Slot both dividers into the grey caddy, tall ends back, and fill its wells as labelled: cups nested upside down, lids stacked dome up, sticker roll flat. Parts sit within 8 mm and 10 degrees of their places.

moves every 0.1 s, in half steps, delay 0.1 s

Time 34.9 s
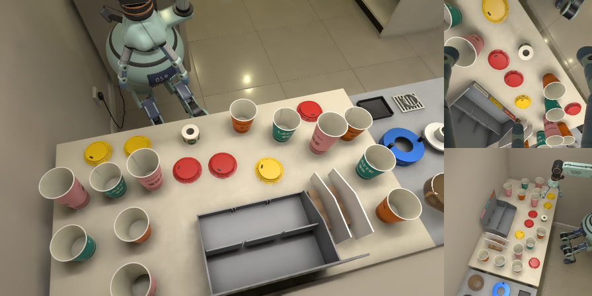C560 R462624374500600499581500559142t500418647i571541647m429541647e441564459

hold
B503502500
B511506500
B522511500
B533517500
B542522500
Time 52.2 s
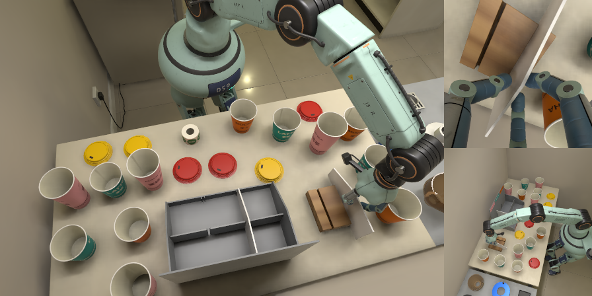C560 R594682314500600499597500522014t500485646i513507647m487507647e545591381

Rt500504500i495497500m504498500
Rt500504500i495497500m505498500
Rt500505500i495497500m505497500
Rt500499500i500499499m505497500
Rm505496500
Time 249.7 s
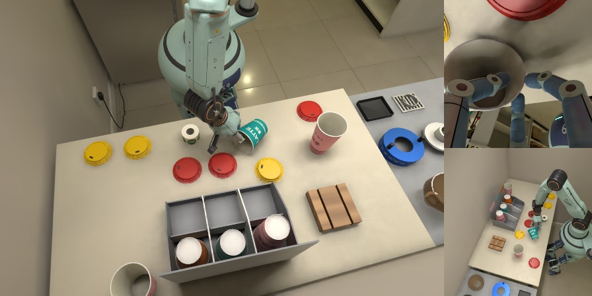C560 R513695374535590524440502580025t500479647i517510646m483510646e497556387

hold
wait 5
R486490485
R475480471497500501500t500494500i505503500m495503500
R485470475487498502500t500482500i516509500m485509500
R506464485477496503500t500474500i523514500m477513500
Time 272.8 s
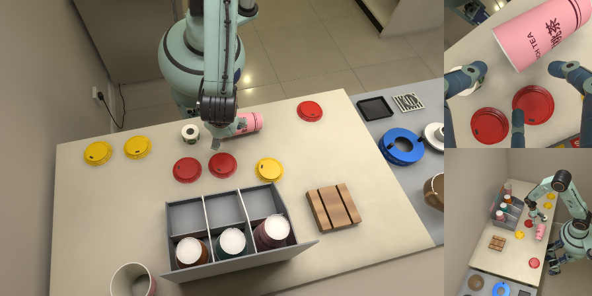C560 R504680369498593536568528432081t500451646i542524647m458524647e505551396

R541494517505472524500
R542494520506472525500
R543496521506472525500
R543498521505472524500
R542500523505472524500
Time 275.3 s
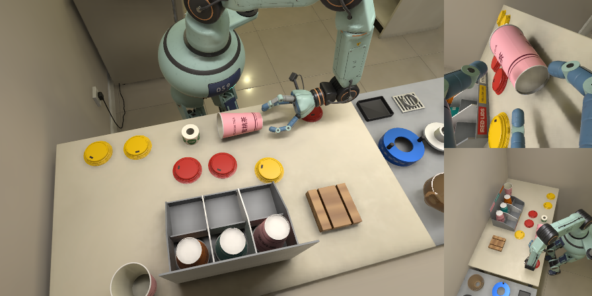C560 R541692391407530479529596507081t500451646i542524647m458524647e571592412

R498502499
R489512498
R479524497
R469528493
R465526493t500505500i496497500m504497500
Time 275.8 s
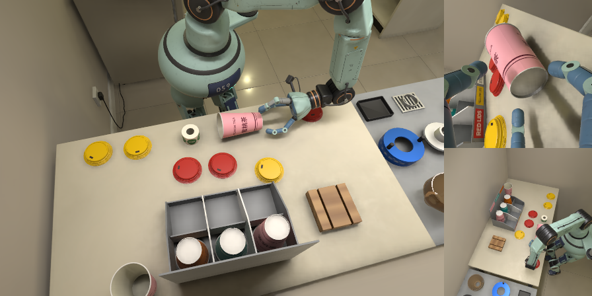C560 R536697390407529479529596506081t500451646i542524647m458524647e571594410

R466518494
R471510494t500505500i496497500m504498500
R483504497t500505500i495498500m504498500
Rt500505500i495498500m504498500
Rt500505500i495498500m504498500
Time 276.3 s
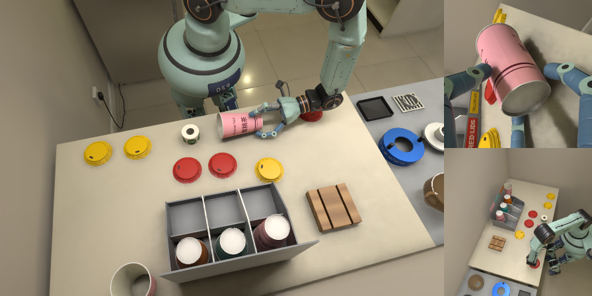C560 R531699389407530479529596506067t500459647i536521647m464521647e570596407

Rt500505500i495497500m504498500
Rt500505500i495497500m504497500
Rt500502499i496497498m504498499
Rt500505498i492495497m508496498
Rt500509497i488493496m512493496
R498496499t500509498i489494497m511494497
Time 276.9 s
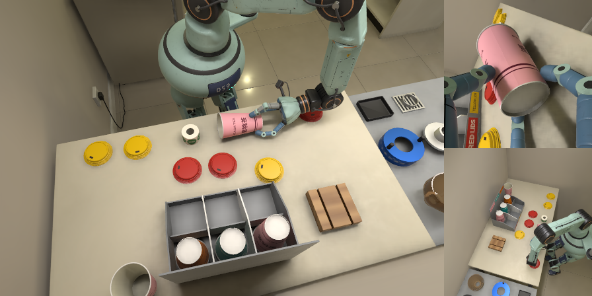C560 R531699389407530479529596506060t500462646i533519646m466519646e570596407

R499474497503500499500t500507499i491495498m509495498
R503450490504500498500m508496498
R507434469508500486500t500504499i492496498
R510428448515498479500
R511426432521496473500m507498499
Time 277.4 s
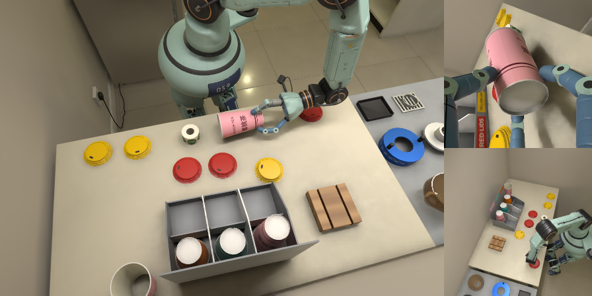C560 R532688384409537480536593511057t500464646i532518646m467518646e561579407

R510428425520496470500i493497499m506498499
R512428418518496469500
R512430418518496469500
R510430417518494469500
R508430416517492468500t500502500m506498499
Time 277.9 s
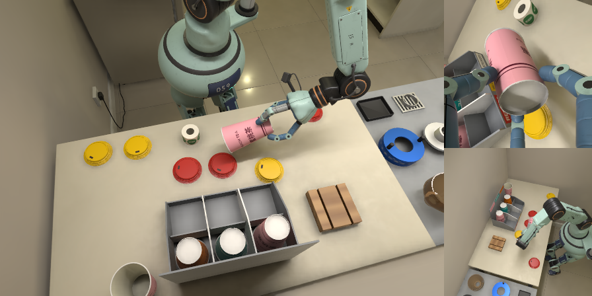C560 R535669363425565486559575529057t500464646i532518646m467518646e539558405

R507430418516492470500
R504430419514492469500i494498499
R502432419513492466500m506499499
R501434421513492466500
R501436421513490466500
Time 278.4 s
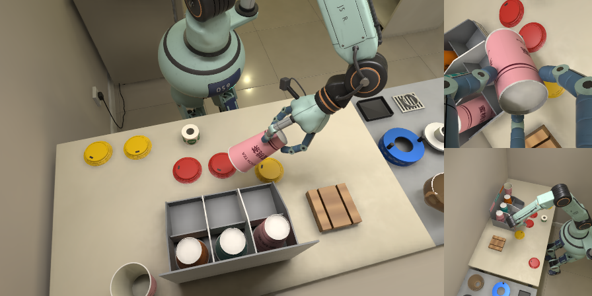C560 R537650341449586492576549543057t500464646i532518646m468518646e524550405

R498438422511488467500
R495440422509490466500
R494444424509490466500m505498499
R491452425509488466500i494497498
R491460425507488465500
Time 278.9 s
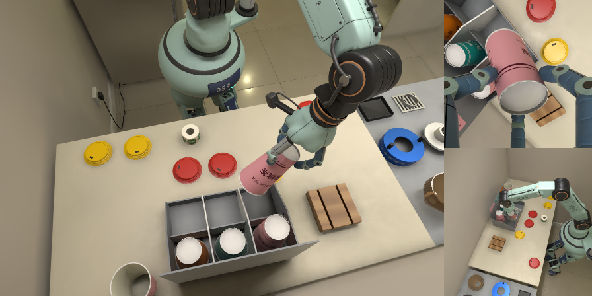C560 R536634320479598498582518554057t500464646i532518646m468518646e516552398

R490472427507488465500
R487482425505488464500m505499499
R486494426504488465500
R485502431503490467500
R487506443502492473500
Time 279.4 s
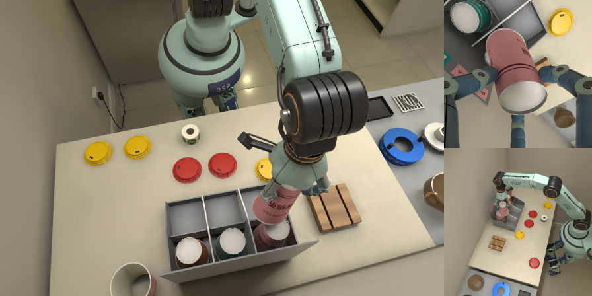C560 R534628300512599503576489564056t500464646i531518646m468518646e509564382

R489506461501494479500
R493504480i495498499
R499502495499498497500t500503499
hold
hold
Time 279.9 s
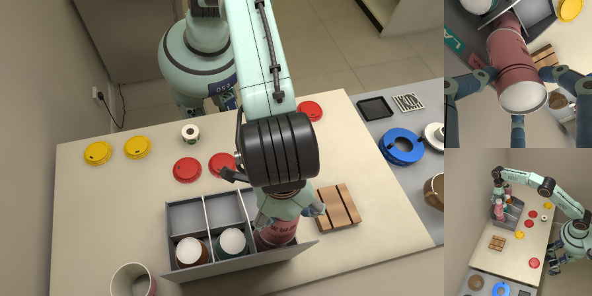C560 R532629293523597505571480567056t500464646i531518646m468518646e506569376

R504504493504500500500
R507508488506500501500
R506512485508502502500t500502500
R506514490508502502500
R503534495
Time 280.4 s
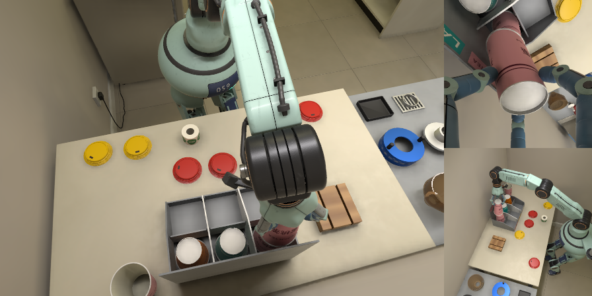C560 R533631291522597509572477565056t500464646i531518646m468518646e507578370

R501554498
R500578500
R502596501
R502600501
R500592500
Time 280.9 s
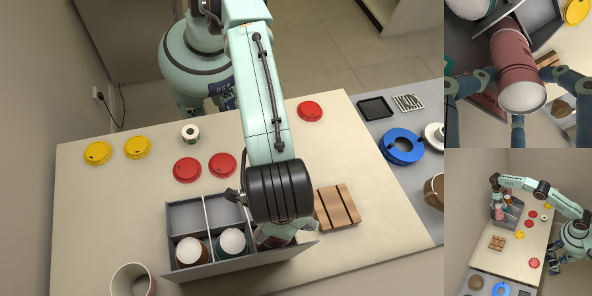C560 R534650291522597511572476565056t500465646i531518646m468518646e508581369

R500570500
R499550502i496498499m504499499
R500530500t500501500i498499500m502499500
Rt500499500i500499500m500499500
Rt500497500i501501500m498500500
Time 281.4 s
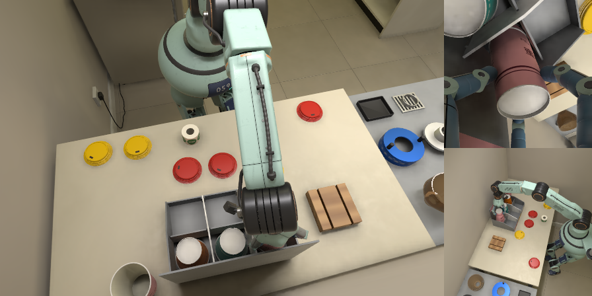C560 R534665290522597511572477565060t500463646i533519646m466520646e508584368

Rt500496500i503502500m497502500
Rt500494500i504503500m496503500
Ri504502500
Ri502501500m499501500
hold
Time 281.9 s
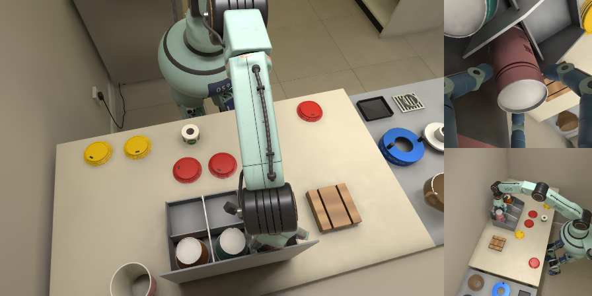C560 R534665290522597510572477565071t500456646i537522646m462522646e508583368

hold
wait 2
R500476500
R497454501499500502500t500506500i495497500m505497500
R492454502491502507500t500512500i490494500m510494500
R485468502486506512500t500512500i490494500m510494500
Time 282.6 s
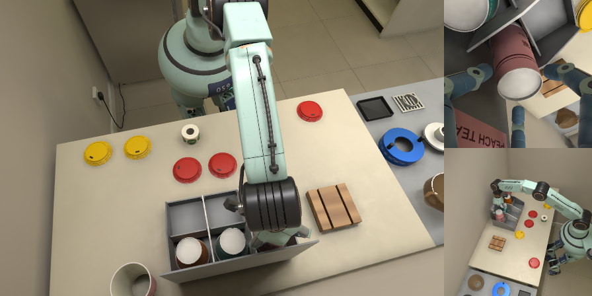C560 R533658290520598508573480565061t500462647i533520647m467520646e508579370

R476478502479510515500t500512500i490494500m510494500
R468486502475514518500t500510500i490494500m510494500
R464492502471514518500t500505499i493496498m507496498
R463496499470512519500t500504500i497498500m503498500
R460500497470512519500t500505499i494496498m506497498
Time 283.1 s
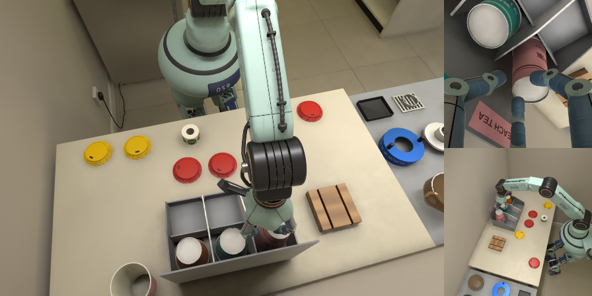C560 R524654290504598483581507558032t500475646i521512646m479512646e508564382

R457504493468514518500t500512496i486492494m514492494
R454506491467514515500t500502499i497498499m503498499
R450508491467512513500t500496502i504503503m496502503
R439510489465510507500
R429508486464510502500i505503502
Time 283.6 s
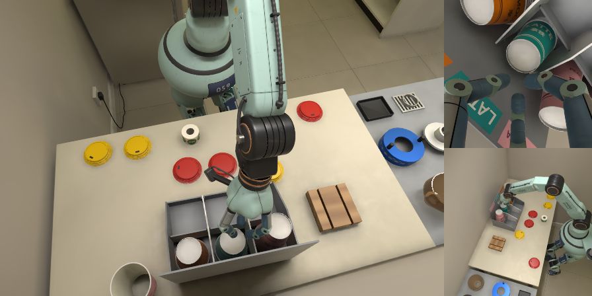C560 R510656287489589455585532542026t500478646i518511646m482511646e507556389

R418508481465510496500
R416508480468508488500i501500500
R430506484476504486500
R449504488484502488500
R456502488486502492500
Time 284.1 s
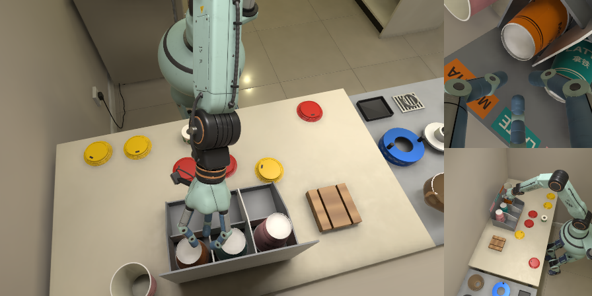C560 R491657282493575435590533528030t500477647i520512647m480511647e499554390

R458502489487502490500
R447504487485502486500
R428510480480500479500
R414520472479498473500
R414528465480494472500
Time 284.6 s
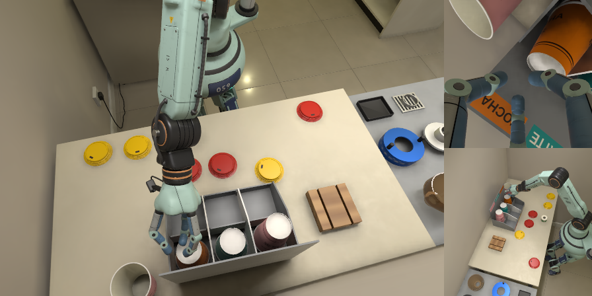C560 R475659277503564423595523523030t500477647i520512647m480511647e488558385

R426528465485492475500
R446524470490492478500
R466514479495494485500
R485506491
hold
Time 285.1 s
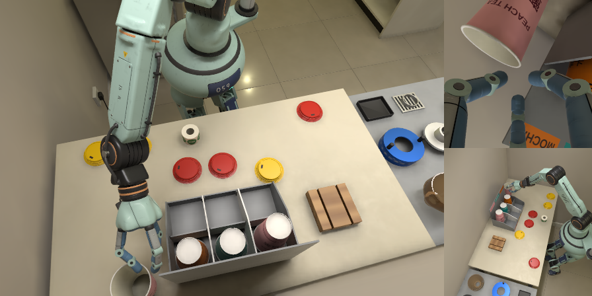C560 R462664271518556419596509528030t500477647i520511647m480511647e476568378

hold
hold
R499520486
R499538471t500506500i496498500m505497500
R501544468
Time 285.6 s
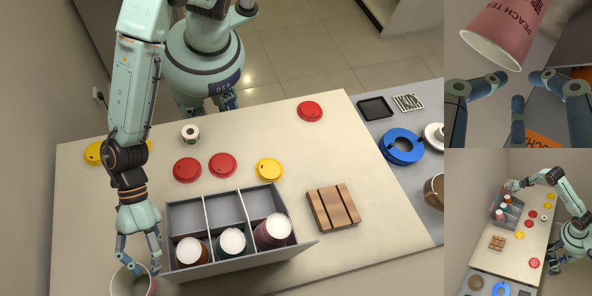C560 R462668268518556419596509528028t500478647i519511647m481511647e475572375

R504540474t500506500i495497500m505497500
R504524486t500506500i495497500m505497500
Rt500506500i495497500m505497500
Rt500506500i495497500m505497500
Rt500506500i495497500m506497500
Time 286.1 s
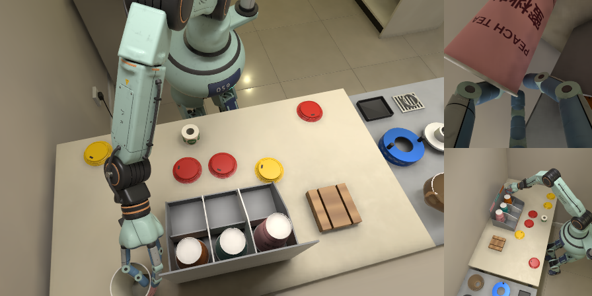C560 R463673264518556419596509528009t500488647i512507647m489506647e475577372

Rt500506500i495497500m506497500
Rt500501499i495497499m502499499
Ri494497500
Rt500505498i497498498m504496497
Rt500509496i493496495m509493495
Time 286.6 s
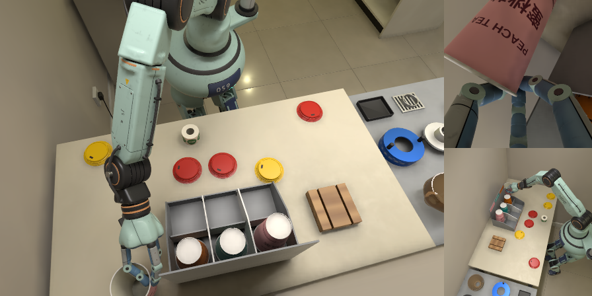C560 R463674264518556419596509527002t500490647i507505648m492505647e475577372

Rt500512495i490493492m514491492
Rt500512494i488492492m514491492
hold
R499496502
R499480506500502500500
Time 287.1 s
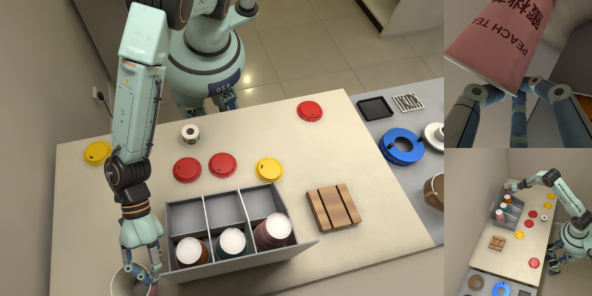C560 R463673264518556419596509527000t500493647i506505646m495505647e475576372

R500462512502506501500
R498464527506514501500
R496478542511522502500
R491488558517528503500
R489488568519530504500
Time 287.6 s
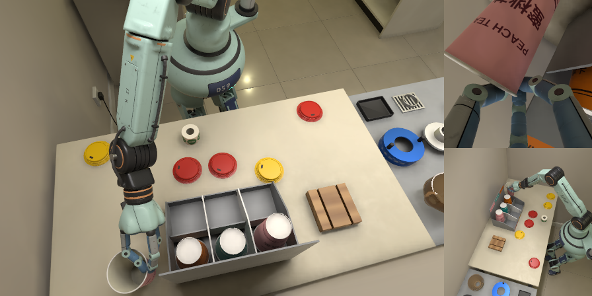C560 R461666273505562422599509513000t500493647i507505646m495505647e480565379

R489488577521532503500
R488490582524532503500
R489490584525530501500
R494492585526528499500
R501494584524530498500
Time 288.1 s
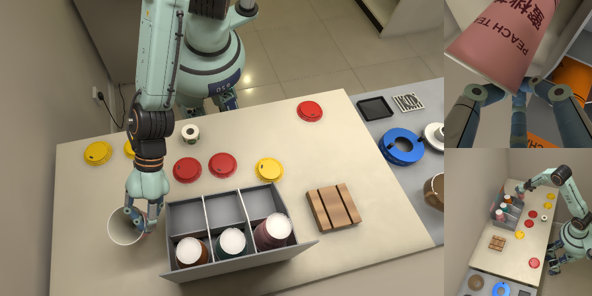C560 R458664298483578440598510484000t500493647i507505646m495505647e487553392

R510496585524530498500
R524500584524530495500
R536502580523530493500
R543504577521530492500
R547506573521530489500
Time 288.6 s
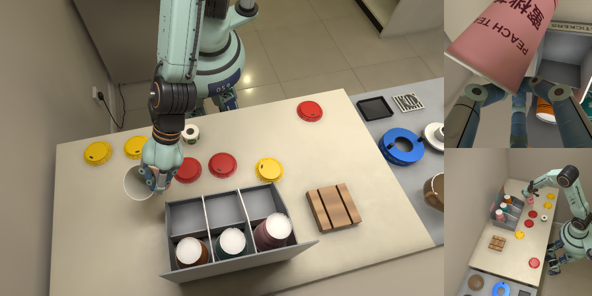C560 R466664320474589462591509460000t500493647i507505646m495505647e494545402

R550508569520530486500
R550510565521530485500
R546514560520528482500
R546516555520526479500
R543520553519524476500
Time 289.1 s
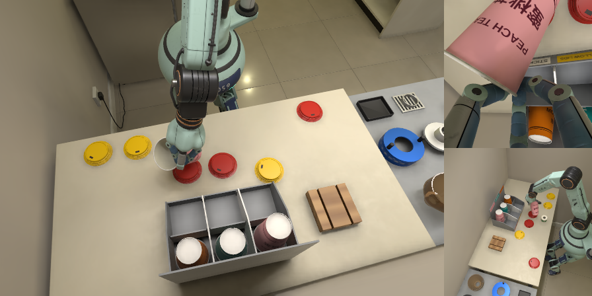C560 R479667338482597484579504438000t500493647i507505646m495505647e497543407

R541522552519524476500
R537524550519524476500
R537528550518524474500
R536528549518522474500
R534528548518522474500
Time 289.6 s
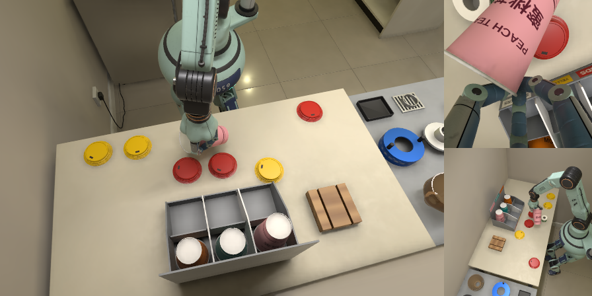C560 R489674351501600500566499425000t500493647i507505646m495505647e497544405

R533530546518522474500
R532530547518522474500
R532530547516522473500
R530530544515522474500
R528530542517522475500
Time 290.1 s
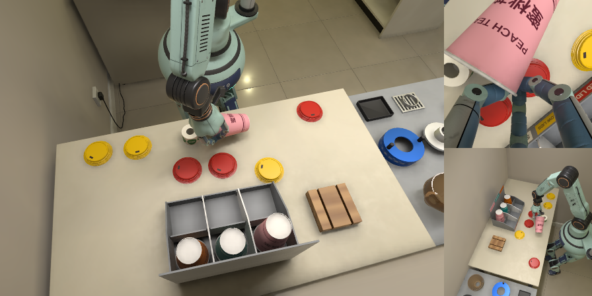C560 R499682363526596512548498412000t500493647i507505646m495505647e494547399

R526530539515522474500
R520534533513518478500
R514538523509514485500
R508542514506508490500
R505538508t500509496i491494495m509493494
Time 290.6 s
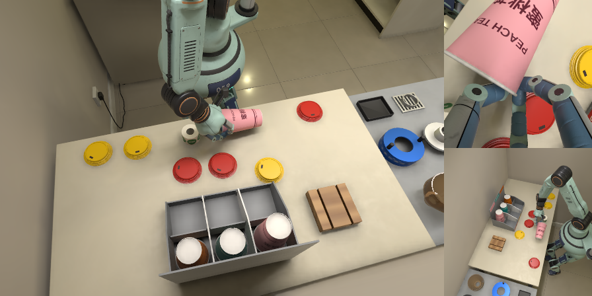C560 R504693371545588517534501406000t500493647i507504646m495505647e489555389

R501522503t500503498i497498498m503498498
R500506500t500499500i501500500m499501500
Rt500497500i503501500m497501500
Rt500495500i504502500m496502500
Rt500487499i510505500m489505500
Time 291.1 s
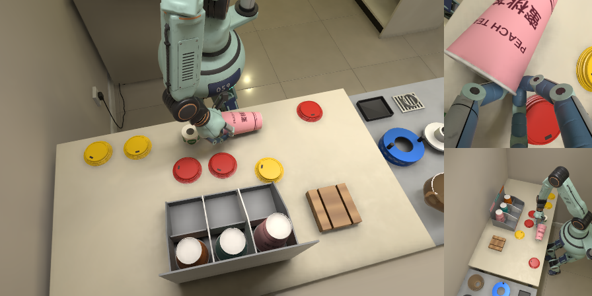C560 R504694371545588517535501406005t500489647i509506647m493506647e489557386

Rt500489499m489505500
Rt500493500
Rt500499500m496501500
hold
hold
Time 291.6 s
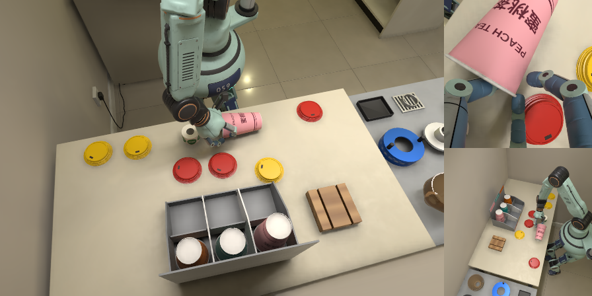C560 R504694371545588517535501406026t500479647i518510647m482510647e489557386

hold
hold
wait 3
R480492495
R462482489502498501500t500494500i505503500m495503500
R466476487501492505500t500482500i515509500m485509500
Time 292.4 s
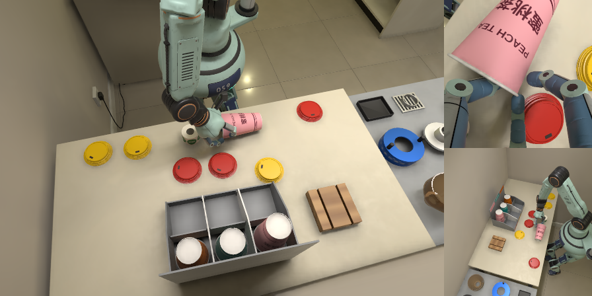C560 R501693371545588517535501406026t500479647i518511647m482510647e486556387

R482474487502484513500t500473500i523514500m476514500
R494470490504476516500
R503466490507470520500
R509468493507470523500
R514470497506470525500
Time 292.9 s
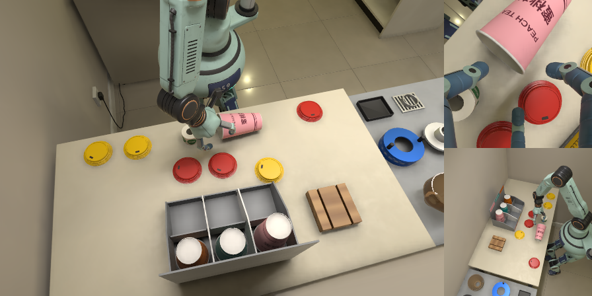C560 R498684368525592529554512417081t500451647i541524647m458524647e493551393

R518474501506470522500i501500500
R523478504506472522500
R528484507506472525500
R535486512506470525500
R538490514507470523500
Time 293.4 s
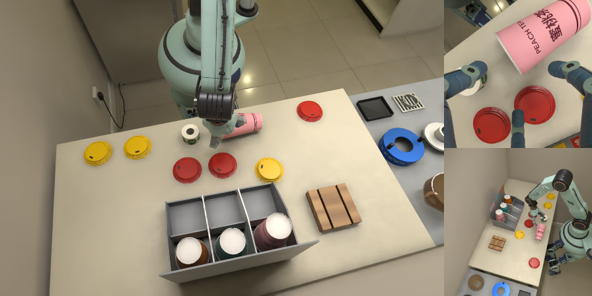C560 R504679370495593537570530435082t500451647i542524647m457525647e505549397

R539494516507472523500
R541496517505472524500
R542498520505472524500
R543500521505472524500
R545500522505472524500
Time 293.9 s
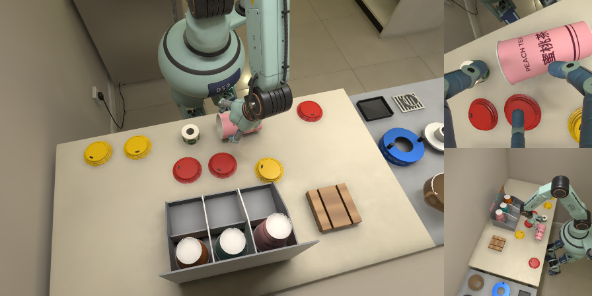C560 R514677374468587537575547454082t500451647i542524647m457525647e518552399

R542502523503472525500
R542504523503472525500
R542504523502472524500
R541506525502472524500
R539508524502472524500
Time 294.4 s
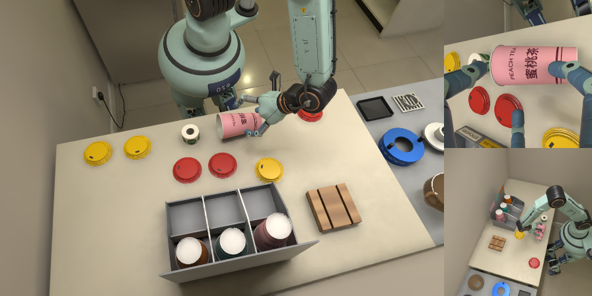C560 R525678380440575526571566476082t500451647i542524647m457525647e534558400

R538512523502474524500
R535514523502474524500
R532518521499472525500
R530522520499472525500
R526524518499472525500
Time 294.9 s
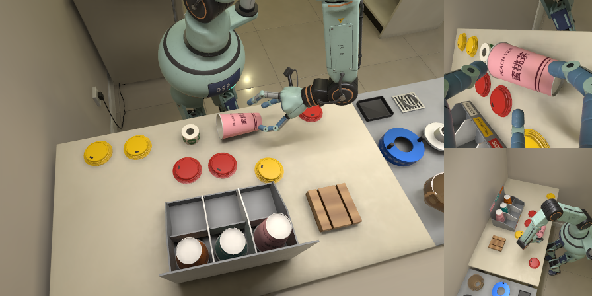C560 R534681386419558508558581493082t500451647i542524647m457525647e551570404

R523526516499472525500
R519528516499472525500
R514530515499474525500
R510530515498476522500
R507526511499480518500
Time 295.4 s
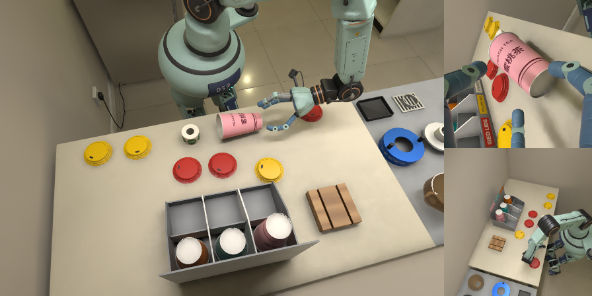C560 R539688389408538486537593505082t500451647i542524647m457525647e566585410

R505520508499484513500
R502510504500492507500
hold
R500500500500500500500
hold
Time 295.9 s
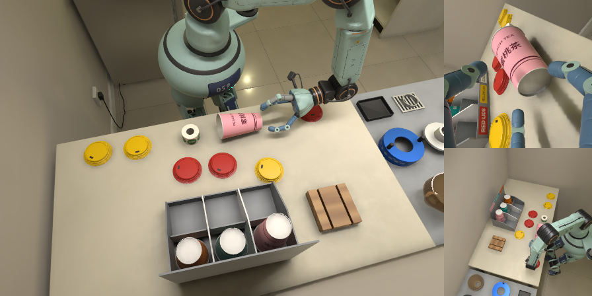C560 R540691391407530477529596508082t500451647i542524647m457525647e570590412

R497502501
R489514498
R481526496
R476532493
R470530491t500505500i496497500m504497500
R467520492
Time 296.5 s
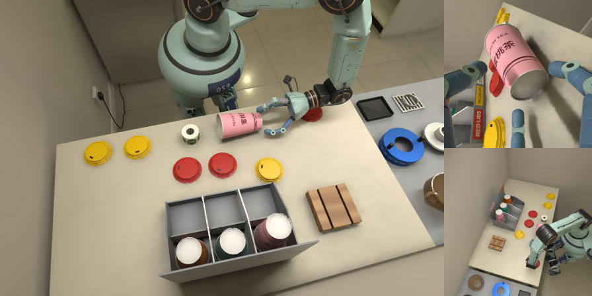C560 R536697390407530477529596507081t500451647i542524647m457525647e571595409

R471508494t500505500i496497500m504498500
R484502495t500505500i495498500m504498500
Rt500505500i495498500m504498500
R500500500t500505500i495498500m504498500
Rt500505500i495497500m504498500
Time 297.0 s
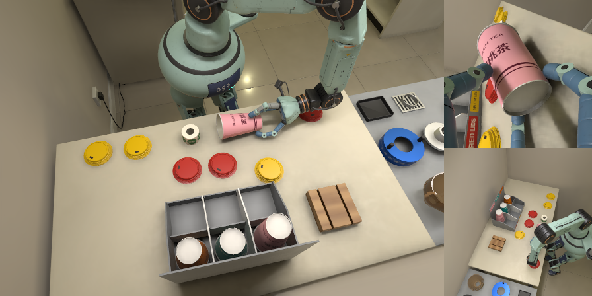C560 R531699388407530477529596507065t500460647i534520647m464521647e570595408

Rt500505500i495497500m504498500
Rt500501500i498499500m502499500
Rt500504499i494496498m506497499
Rt500507498i490494497m511494498
R500496500t500509498i488493496m512493497
R501474498t500507498i490495497m510495497
R503450490502500497500i491495498m509496498
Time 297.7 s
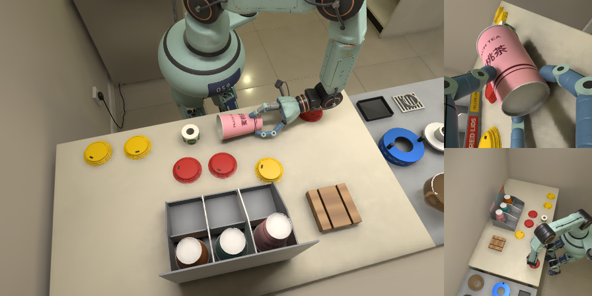C560 R531698388407530477529596508059t500463647i532518647m466519647e569593408

R507432469510500487500i492496498m508496498
R510424445518500478500t500505499m507496498
R513422428521500473500i493496498
R513424419522498471500
R514426418522498471500m506497499
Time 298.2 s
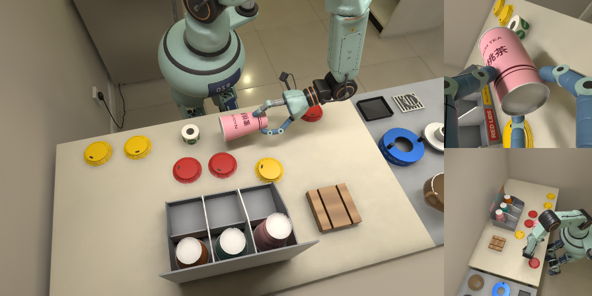C560 R533679375414549482545587520058t500463646i532518646m467519646e551568405

R512426418520498470500
R511426416518496469500
R508426416517494471500i494497499m505497499
R507428418516494470500
R505426417515494467500t500504499i495496499
